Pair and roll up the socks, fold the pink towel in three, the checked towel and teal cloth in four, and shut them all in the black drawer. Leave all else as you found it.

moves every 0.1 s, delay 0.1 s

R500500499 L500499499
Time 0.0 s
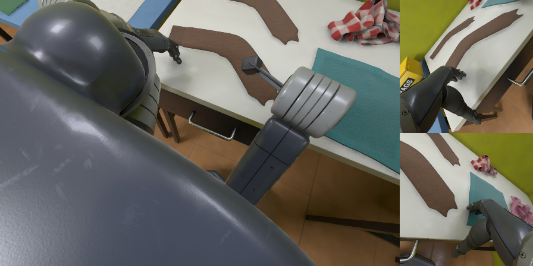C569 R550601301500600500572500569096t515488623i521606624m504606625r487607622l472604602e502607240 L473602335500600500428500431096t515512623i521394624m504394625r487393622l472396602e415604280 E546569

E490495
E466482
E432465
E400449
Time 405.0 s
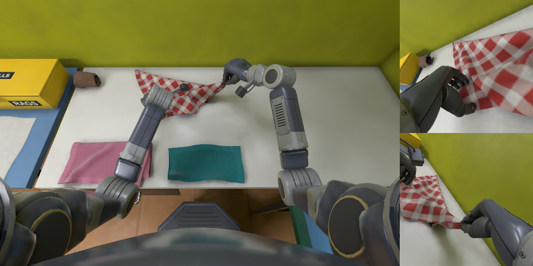C562 R526634377480594528445465576000t515544624i521552626m505549625r488547621l472549610e565625274 L457663364499600500554501416047t515485624i521423625m504422625r487422622l473420609e443629269 E500562

Li500505500m500505500r500506499l500505500
Lt500496500i500505500m500505500r500506499l500505500
Lt501495500i500505500m500505500r500506500l500505500
Li500505500m500505500l500505500
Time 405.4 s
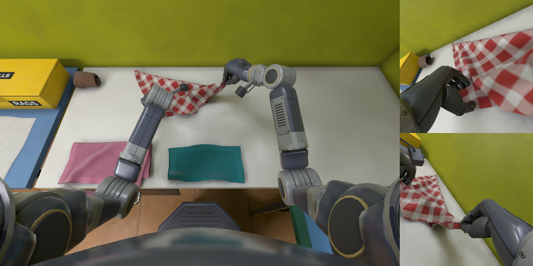C562 R526634377480594528445465576000t515544624i521552626m505549625r488547621l472549610e565625274 L457663364500600500554501416037t514481624i521429625m504429625r488430621l472427609e443629269 E500562

Lt501495500i500505500m500505500r500505500l500505500
Lt500495500i500505500m500505500r500505500l500505500
Lt500495500i500505500m500505500r500505500l500505500
Lt500495500i500505500m500505500r500505500l500505500
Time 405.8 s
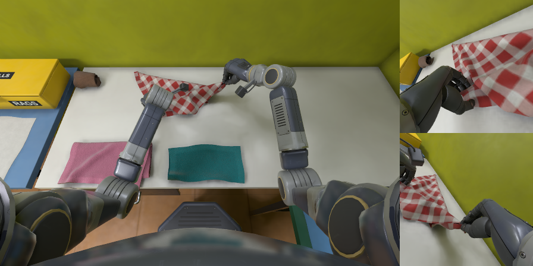C562 R526634377480594528445465576000t515544624i521552626m505549625r488547621l472549610e565625274 L457663364500600500554501416028t515477625i521434626m504434625r488436622l472433609e443629269 E500562

Lt500494500i500506500m500505500r500505500l500505500
Lt500494500i500506500m500505500r500505500l500505500
Lt500493500i500506500m500505500r500505500l500505500
Lt501493500i500506500m500505500r500505500l500505500
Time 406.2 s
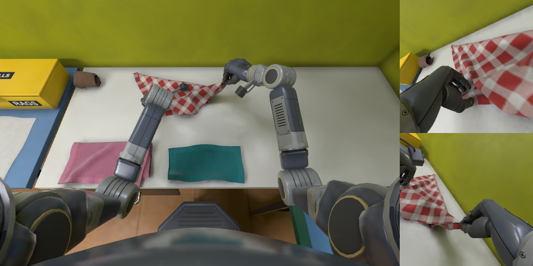C562 R526634377480594528445465576000t515544624i521552626m505549625r488547621l472549610e565625274 L457663364500600501554501416015t514471625i521441626m504441625r487443622l472440609e443629269 E500562

Lt501493500i500507500m500505500r500505500l500505500
Lt500493499i500507499m500505500r500506500l500505500
Lt500493500i500508499m500505500r500506500l501505500
Lt500493500m500505500l501505500
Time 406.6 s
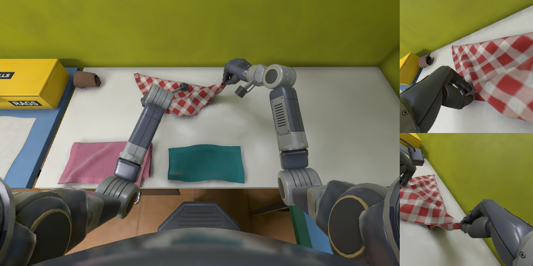C562 R526634377480594528445465576000t515544624i521552626m505549625r488547621l472549610e565625274 L457663364500600501554501416002t515465625i521448626m504447625r487449622l472446609e443629269 E500562

Lt500498499m500506499
Lt501489497i499506498m500503499
Lt502476491i498512495m501506496l500501500
Lt504465485i498517492m501508495
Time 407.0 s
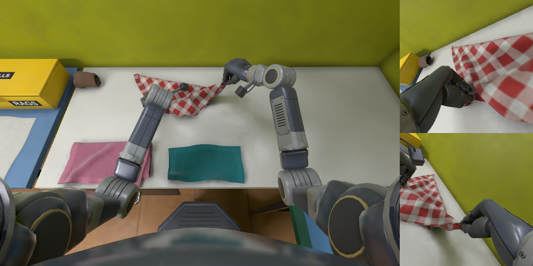C562 R526634377480594528445465576000t515544624i521552626m505549625r488547621l472549610e565625274 L457662364500600500554501416000t515464625i521449626m504448626r487452622l473451609e443629269 E500562

Lt504463483i498520491m501510495
hold
hold
hold
R501497499e504498502 L500497497501500500500
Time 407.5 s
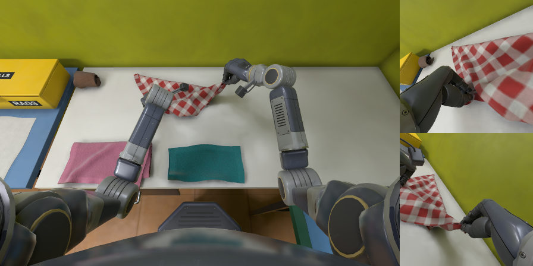C562 R526634377480594528445465576000t515544624i521552626m505549625r488547621l472549610e565625274 L457662364500600501554501416000t514463625i520450626m503448626r487452622l472451609e443629269 E500562

R502494498500501500500 L499491496502501501500
R504489497500503500500 L499481496503503502500
R506486495500504500500 L499473495504504502500
R509483493500505500500 L499470494505505502500
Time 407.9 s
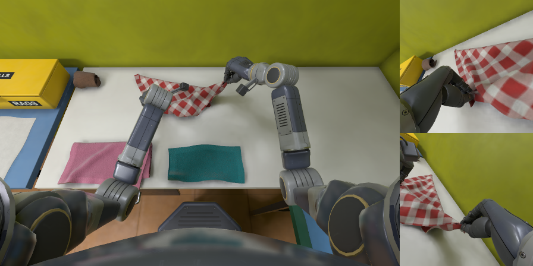C562 R528630376481594529448465578000t515544624i521552626m505549625r488547621l472549610e566625274 L456655362498600505551505414000t514463625i520450626m503448626r487452622l472451609e443629266 E500562

R510482491500506500500 L499470494505506503500
R511480490501507500500 L498471493505507502500
R512478489501507500500 L498471493505507502500
R512476486501506500500 L497471492505507502500
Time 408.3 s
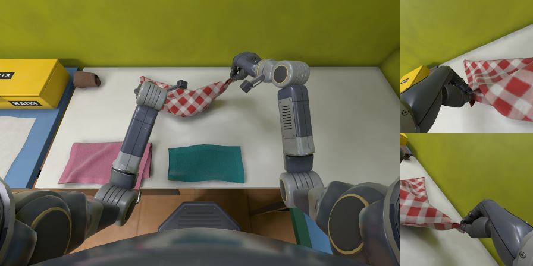C562 R532623373483594531455465582000t515544624i521552626m505548625r488547621l472549610e566626272 L456644360495599512543513410000t514463625i520450626m503448626r487452622l472451609e443630264 E500562

R513475485501506500500 L497472492505507502500
R513475484500507501500 L496472491505507502500
R513475484500507501500 L496472491505507502500
R512476484501506500500 L497472491504507502500
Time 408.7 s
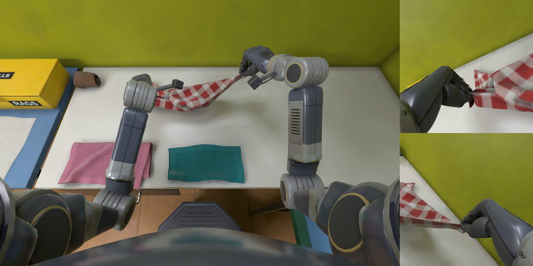C562 R539611366486593534465463586000t516544624i521552626m505548625r488547621l472549610e566626271 L454630357494598521531522408000t514463625i520450626m503448626r487452622l472451609e442631261 E500562

R510476483501506500500 L497472491504507502500
R509477484500507500500 L497471491505507501500
R508477485500507500500 L497472491505507501500
R507478485501506500500 L497472491504508501500
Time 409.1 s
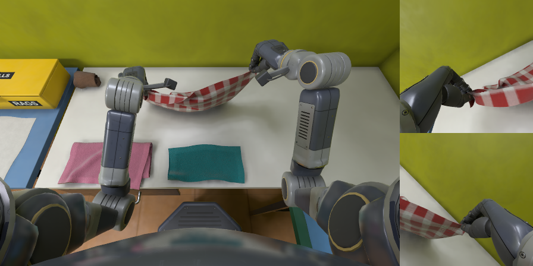C562 R543601359489593536474462589000t516544624i521552626m505548625r488547621l472549610e567625273 L453618354494596529520529407000t514463625i520450626m503448626r487452622l472451609e442631262 E500562

R506478485501506500500 L498472491504508501500
R506479485501506500500 L498472490504507500500
R506479484501506500500 L498472490504508500500
R505479484501506501500 L498472490504508500500
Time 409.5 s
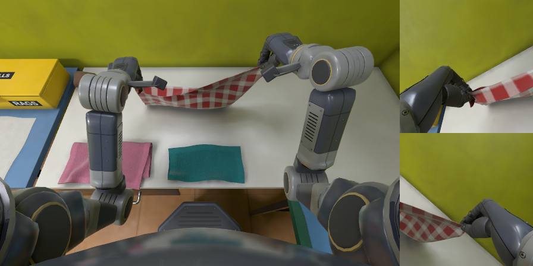C562 R546592353493592539482461590000t516544624i521552626m505548625r488547621l472549610e569623277 L452606350497594535509535407000t514463625i520450626m503448626r487452622l472451609e441630265 E500562

R504479484501506501500 L498472490504507500500
R504482486500506500500 L498475490503507501500
R503484488500505500500 L498479491502506501500e490494514
R502488491500504500500e506492510 L498485494502504500500e491495511
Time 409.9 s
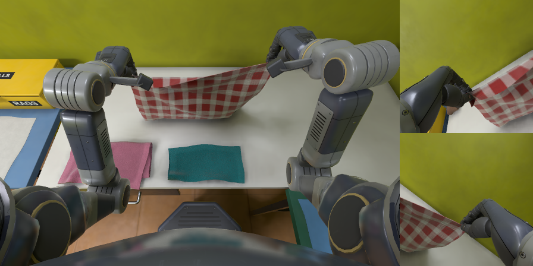C562 R548584347495591540490459591000t516544624i521552626m505548625r488547621l472549610e570620282 L451595347500592539499539408000t514463625i520450626m503448626r487452622l472451609e438627271 E500562

R501492493 L499490496502503500500
R500496496500501500500 L500495497
hold
L500499499
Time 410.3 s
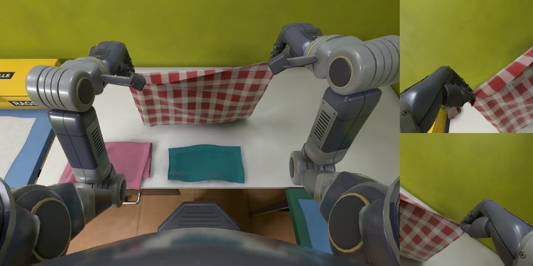C562 R548582346496591540492459591000t516544624i521552626m505548625r488547621l472549610e572618284 L451592346501591541496541409000t514463625i520450626m503448626r487452622l472451609e436627273 E500562

R500500499
hold
hold
hold
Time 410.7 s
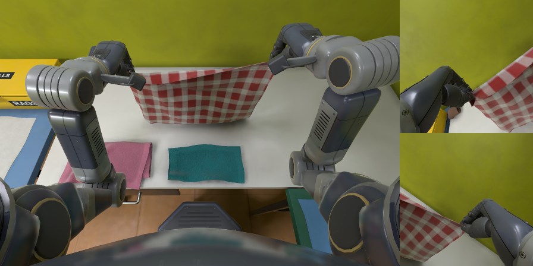C562 R548582346496591540492459591000t516544624i521552626m505548625r488547621l472549610e572618284 L451592346501591541496541409000t514463625i520450626m503448626r487452622l472451609e436626273 E500562

hold
hold
hold
hold
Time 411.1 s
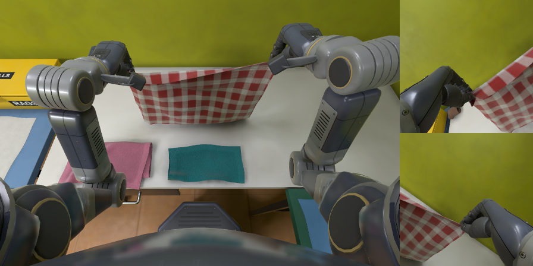C562 R548582346496591540492459591000t516544624i521552626m505548625r488547621l472549610e572618284 L451592346501591541497541409000t514463625i520450626m503448626r487452622l472451609e436626273 E500562

hold
hold
hold
R495500492 L495499492499501500500
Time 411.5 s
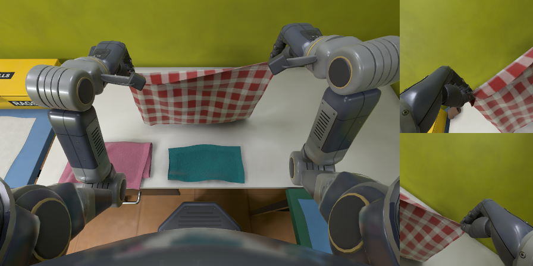C562 R548582346496591540492459591000t516544624i521552626m505548625r488547621l472549610e572618284 L451592346501591541497541409000t514463625i520450626m503448626r487452622l472451609e436626273 E500562

R490502485499501500500 L489499485498501500500
R487506481497501499500 L485499481497501500500
R487509481496501499500 L485500481496502500500
R491513488495501500500 L491502488495502500500
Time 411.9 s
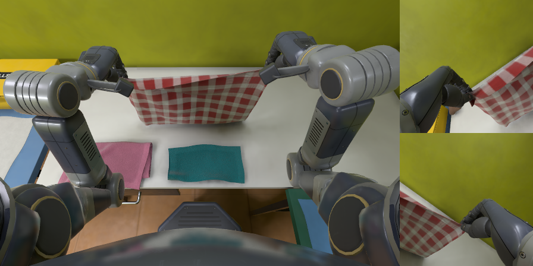C562 R543585339497593537493463592000t516544624i521552626m505548625r488547621l472549610e570619284 L446592339502593537495537407000t514463625i520450626m503448626r487452622l472451609e435627272 E500562

R497517497494501500500 L497506497494502500500
R503519506493500499500 L503513507493501500500
R507519513493500499500 L507519514493500501500
R509516518495500500500 L509518518495500501500
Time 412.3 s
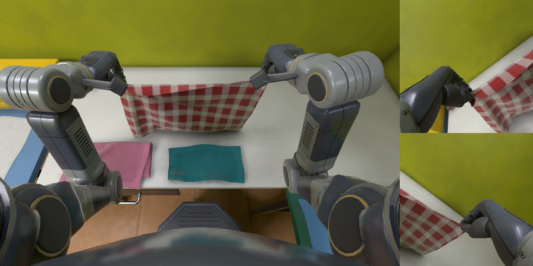C562 R544593340498596528493472596000t516545624i521552626m505548625r488547621l472549610e568622280 L446598341502596527493528404000t514463625i520450626m503448626r487452622l472451609e435626273 E500562

R509513521496500500500 L508514520497500500500
R507511523497500500500 L507511522497500500500
R506510524497500500500 L506510524497500500500
R505510523498501500500 L505510524498500500500
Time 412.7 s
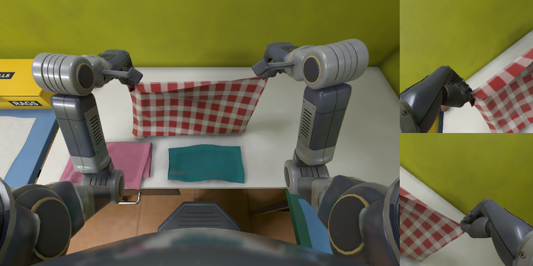C562 R547599351498598522493478597000t516545624i521552626m505548625r488547621l472549610e569621281 L450604351502598522493522403000t514463625i520450626m503448626r487452622l472451609e435625276 E500562

R503510523498500499500 L503511523498500500500
R501512522 L502511522
R501513521499500500500 L501512521500500500500
R501513521 L501513521499500500500
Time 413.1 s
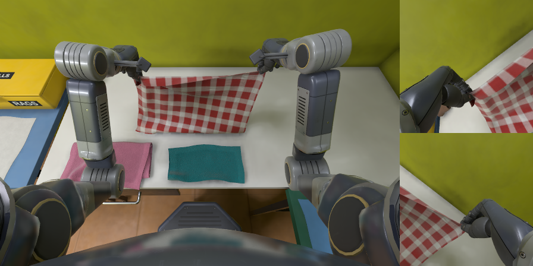C562 R548603359499598519493481598000t516545624i521552626m505548625r488547621l472549610e569620282 L451608360502598520493520402000t514463625i520450626m503448626r487452622l472451609e435624278 E500562

R501513521 L501513522
R500513521499500500500 L501513522
R500513522 L500514521500500500500
R500513522e503496506 L500514521499500500500
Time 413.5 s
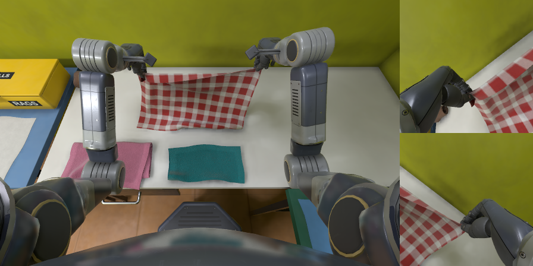C562 R548610371498598517493482598000t516545624i521552626m505548625r488547621l472549610e569619284 L451615371502598518493518402000t514463625i520450626m503448626r487452622l472451609e436623281 E500562

R501514521500501500500 L500513521
R501513521499501500500 L500512521500500500500
R500513521 L500513521499500501500
R499513521 L499513521
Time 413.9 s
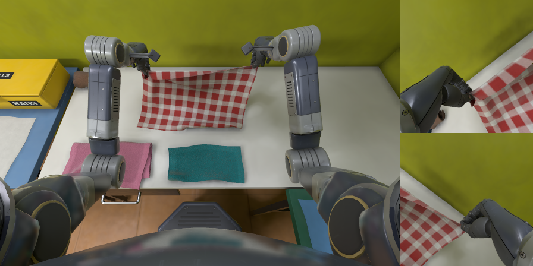C562 R548616380499599516494484598000t516545624i521552626m505548625r488547621l472549610e569617287 L451621381501599516492516402000t514463625i520450626m503448626r487452622l472451609e436620285 E500562

R499513521500500500500 L500513521500500500500
R500513521499500500500 L500513521
R500513521 L500513521499500500500
R500511519500500500500 L500511519
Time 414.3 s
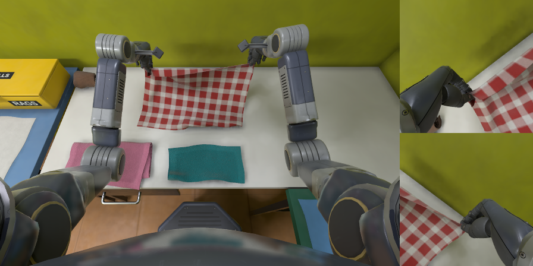C562 R548623390499599515493485599000t516545624i521553626m505548625r488547621l472549610e569614291 L451628390501599514492514401000t514463625i520450626m503448626r487452622l472451609e436617290 E500562

R500510516500500499500 L500510516
R500507511 L500507511
R500504506500500500500 L500504507
R500501502 L500501502500500500500
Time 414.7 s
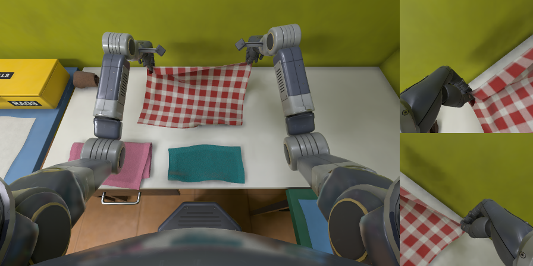C562 R548626395499599514493486599000t516545624i521553626m505548625r488547621l472549610e568612293 L451631396501599514492514401000t514463625i520450626m503448626r487452622l472451609e436615292 E500562

L500500499
R500499499
hold
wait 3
R500494497 L500494497501500500500
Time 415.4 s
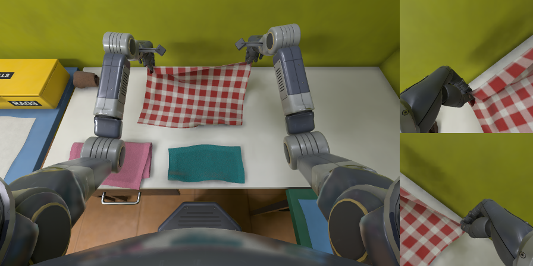C562 R548626396499599514493486599000t516545624i521553626m505548625r488547621l472549610e568612294 L451631396501599514492514401000t514463625i520450626m503448626r487452622l472451609e436615293 E500562

R500488494501500500500 L500487494
R500480490502500500500 L499479491501500500500
R500476488502500500500 L500473488502500500500
R500474486502500500500 L500472486503500500500
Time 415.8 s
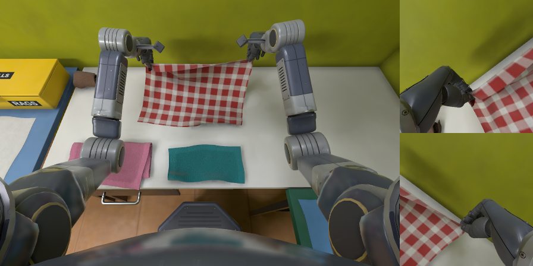C562 R548620393499599516493484598000t516545624i521552626m505548625r488547621l472549610e568612293 L451625394501599516492516402000t514463625i520450626m503448626r487452622l472451609e436615292 E500562

R500474485502500500500 L500473485
R500475484502500500500 L500474485502500499500
R501475484502500500500 L500474484502500499500
R501476483502500500500 L500476483502500500500e495498500
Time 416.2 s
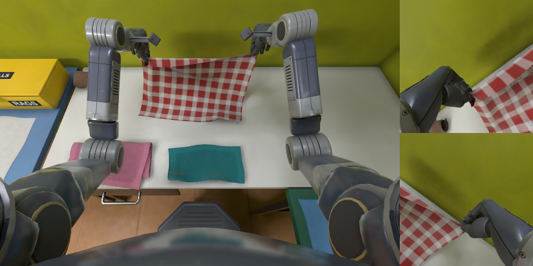C562 R548608387499598520493480598000t516545624i521552626m505548625r488547621l472549610e569612293 L451612387502598520493520402000t514463625i520450626m503448626r487452622l472451609e435615292 E500562

R500477482502500501500 L500476482502500500500
R499479482502500501500 L500477481502500500500
R500479481502500500500e506498501 L500478481502500500500
R500479480502500500500 L499479481503500500500
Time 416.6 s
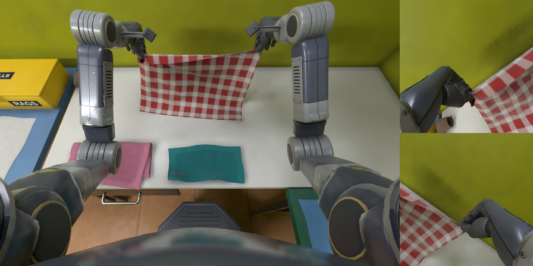C562 R548599379498597524493476597000t516545624i521552626m505548625r488547621l472549610e571612293 L451602379501597523493523403000t514463625i520450626m503448626r487452622l472451609e434615292 E500562

R500479480502500500500 L500479481503500500500
R500479479503500500500 L500479479502500499500
R500479477503500500500 L500478477503500499500
R500479476503500500500 L500479476503500500500
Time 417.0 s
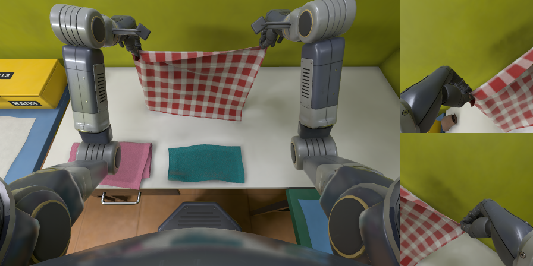C562 R548591372498596527494473596000t516545624i521552626m505548625r488547621l472549610e572612293 L451594372502596527493527404000t514463625i520450626m503448626r487452622l472451609e433615291 E500562

R500479475503500500500 L500480475503500500500
R501482474503500501500 L500482474503500500500
R501485473502500501500 L500485473503500500500
R500490473502500500500 L500489473502500500500
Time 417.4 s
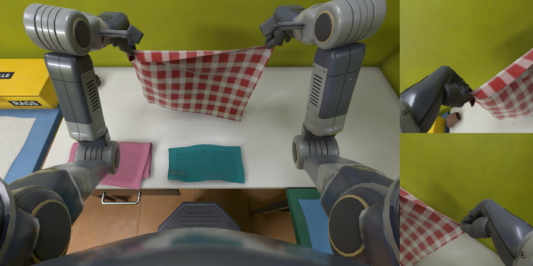C562 R549582360498595532494468594000t516545624i521552626m505548625r488547621l472549610e573611293 L451585360502595533493533406000t514463625i520450626m503448626r487452622l472451609e433615291 E500562

R499493473502500500500 L500493473502500500500
R500496472501500500500 L500496472
R500498472 L499498472
R500499471 L500499471
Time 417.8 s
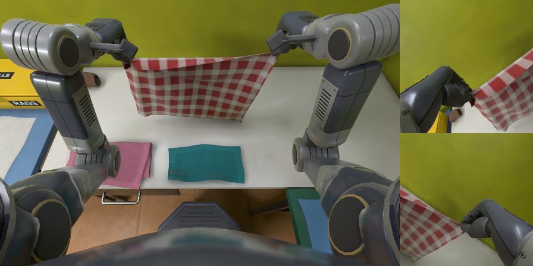C562 R548580349498594534494466594000t516545624i521552626m505548625r488547621l472549610e573612291 L451583350502594535493535406000t514463625i520450626m503448626r487452622l472451609e433617289 E500562

R500499471 L500499471
R500499473e505501496 L500499473
R500499476e513498496 L500499476
R500499482e519495496 L500499482e491499498
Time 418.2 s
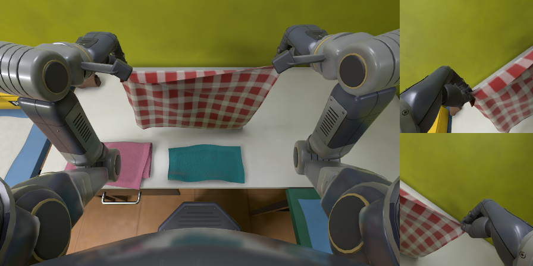C562 R548580337498594534494466594000t516545624i521552626m505548625r488547621l472549610e576613289 L451583337502594535493535406000t514463625i520450626m503448626r487452622l472451609e433619287 E500562

R500499488e520494497 L500499489e486498499
R500499494e513496498 L500500494e490498500
hold
L500499499
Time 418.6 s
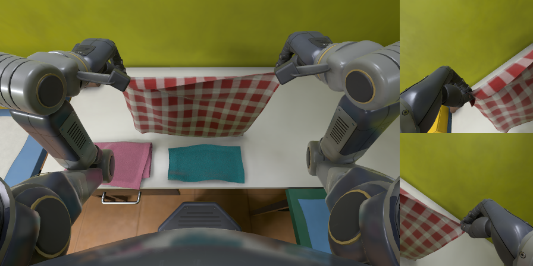C562 R548580334498594534494466594000t516545624i521552626m505548625r488547621l472549610e581611288 L451583334502594534493534406000t514463625i520450626m503448626r487452622l472451609e429618286 E500562

hold
hold
hold
hold
